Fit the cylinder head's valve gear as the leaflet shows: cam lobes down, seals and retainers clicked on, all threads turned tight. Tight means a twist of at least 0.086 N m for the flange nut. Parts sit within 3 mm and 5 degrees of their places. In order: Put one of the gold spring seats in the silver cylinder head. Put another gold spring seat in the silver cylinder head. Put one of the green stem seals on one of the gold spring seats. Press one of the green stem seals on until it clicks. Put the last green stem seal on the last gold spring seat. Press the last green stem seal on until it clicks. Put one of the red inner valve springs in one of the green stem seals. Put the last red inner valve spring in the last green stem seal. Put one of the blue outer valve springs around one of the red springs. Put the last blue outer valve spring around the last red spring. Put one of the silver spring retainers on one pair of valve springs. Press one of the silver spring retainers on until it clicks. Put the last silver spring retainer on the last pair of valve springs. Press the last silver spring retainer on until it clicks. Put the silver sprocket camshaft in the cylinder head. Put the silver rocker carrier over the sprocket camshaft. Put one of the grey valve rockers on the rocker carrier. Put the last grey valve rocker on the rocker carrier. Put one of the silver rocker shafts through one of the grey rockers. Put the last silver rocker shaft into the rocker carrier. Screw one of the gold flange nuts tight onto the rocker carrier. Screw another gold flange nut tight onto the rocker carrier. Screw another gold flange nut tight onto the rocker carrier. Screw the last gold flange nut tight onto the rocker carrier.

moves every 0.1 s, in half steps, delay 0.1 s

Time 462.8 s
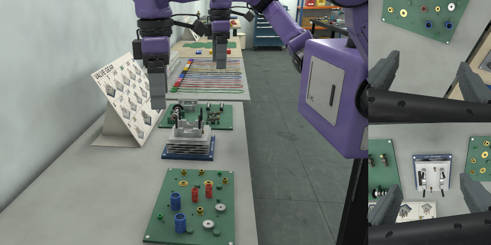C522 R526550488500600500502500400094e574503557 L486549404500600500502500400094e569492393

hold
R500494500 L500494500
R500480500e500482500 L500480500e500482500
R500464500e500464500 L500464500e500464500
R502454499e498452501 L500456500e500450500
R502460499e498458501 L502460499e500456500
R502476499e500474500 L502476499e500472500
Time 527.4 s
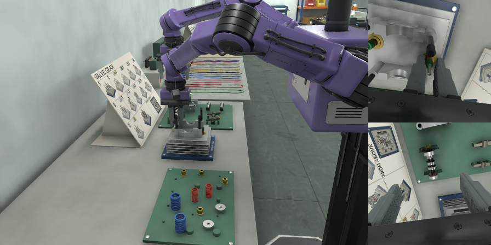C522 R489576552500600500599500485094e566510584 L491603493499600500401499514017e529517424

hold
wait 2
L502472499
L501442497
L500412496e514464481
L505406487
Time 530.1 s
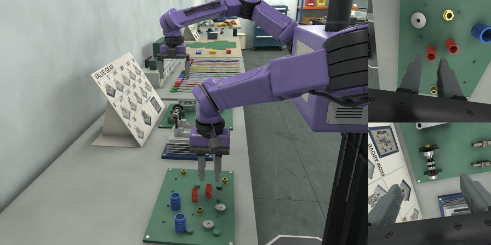C522 R489576552500600500599500485094e566510584 L513608417500600500401500514028e560521355

hold
L498518496500520500500
L496534495500536500500
L494544496500534500500e485524500
L495540498
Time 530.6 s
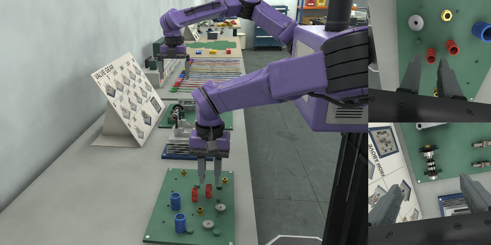C522 R489576552500600500599500485094e566510584 L513610417500600500403500524028e559522355

L499526498
L502512499
hold
hold
hold
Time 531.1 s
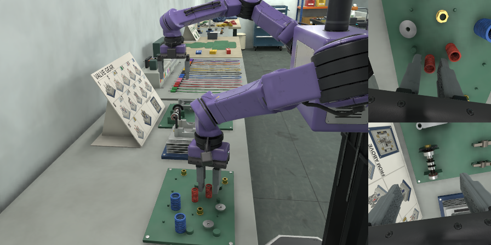C522 R489576552500600500599500485094e566510584 L513616416500600500405500532028e557524356

L498500501500500500485
hold
L500500500
hold
hold
L500500500500500500496
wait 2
L500470500
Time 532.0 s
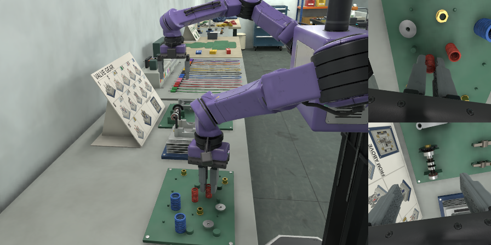C522 R489576552500600500599500485094e566510584 L513616416500600500405500532016e557524356

L500440504
L500410520501498502500
L503400542e503456516
L501408574500494500500e477440542
L500424598499492498500e458430565
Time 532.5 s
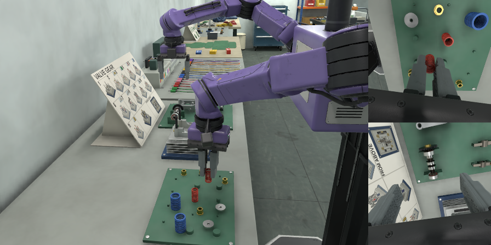C522 R489576552500600500599500485094e566510584 L513603419499600500405499531016e560519356

L500438613501492497500
L501444619502492499500
L501446621502492499500
L501446621502490499500e461450597
L499446622502490499500e466458599
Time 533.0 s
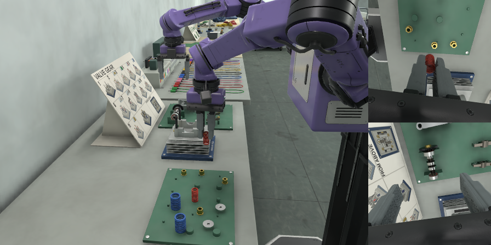C522 R489577552500600500599500485094e566510584 L513588443500600499403500525016e550504374

L499450622503490501500e472464599
L499460626503492501500e474470607
L499472626503492501500e475480610
L501490619502492499500e475492606
L498508603500492500500e477502594
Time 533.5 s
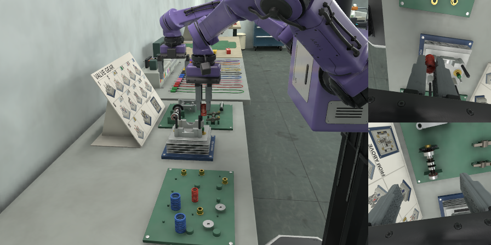C522 R489576552500600500599500485094e566510584 L513578470500600500402500518016e544496397

L498530572e479512568
L497548540
L498560516
L497558503
L500540500503500501500
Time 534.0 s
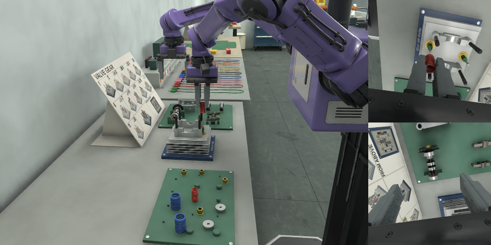C522 R489577552500600500599500485094e566510584 L513584485500600499401500515016e539498412

hold
hold
hold
L499502498
L499506498
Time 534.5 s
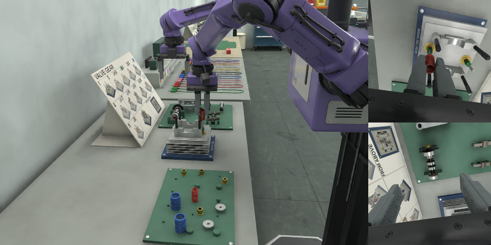C522 R489576552500600500599500485094e566510584 L513589485500600500401500515016e538499413

L500510500
L500514500
L500518500
L500524500
L500526500
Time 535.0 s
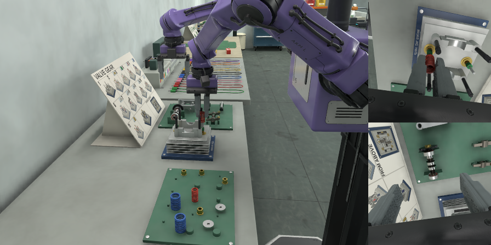C522 R489577552500600500599500485094e566510584 L513592485500600500401500515016e537500413

L500524500
L500520500
L500518500
L502520499e492512501
L502524499
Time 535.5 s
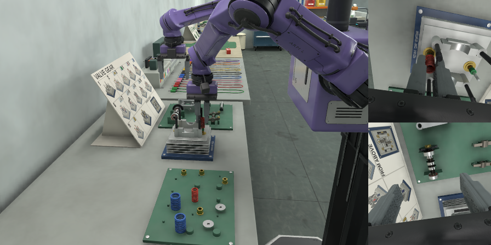C522 R489577552500600500599500485094e566510584 L513597485500600500401500515016e536502415

L500522500
L500518500
hold
hold
hold
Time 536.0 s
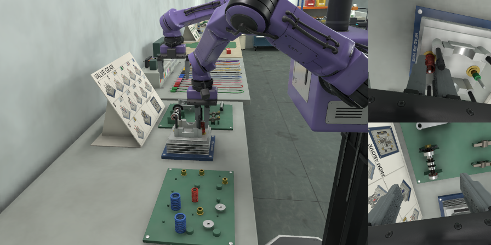C522 R489577552500600500599500485094e566510584 L513601485500600500401500515016e534504416

L499500498500500500510
hold
hold
hold
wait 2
L500468500
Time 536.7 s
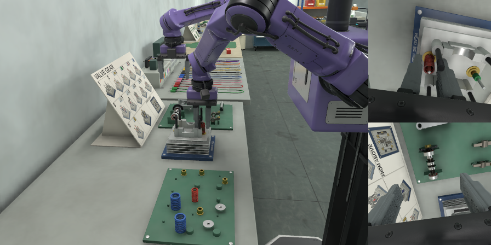C522 R489577552500600500599500485094e566510584 L513601485500600500401500515026e534504415

L500434500
L500402496e527464476
L502396488e530464468
L497418462e525472452
L492452436e523482436
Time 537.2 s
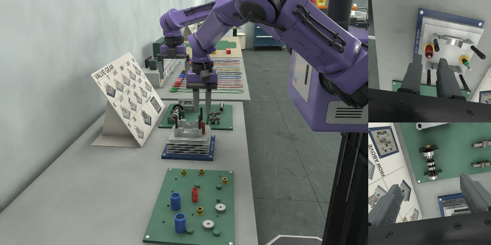C522 R489577552500600500599500485094e566510584 L513585484500600501401500515026e539499411

L487490403e518498414
L484518381e517510402
L485538372e517522397
L484548370e519530401
L486556374e522538404
